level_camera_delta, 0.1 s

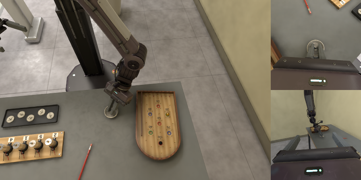R -442 424 448, 95 11 -28, -27 -12 -96, 110. L -101 660 264, -39 79 -48, -77 0 63, 12. Camera 1508, 1 87 48, 100 -1 0

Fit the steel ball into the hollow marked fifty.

R500500500500500500500 L510476500499494500488
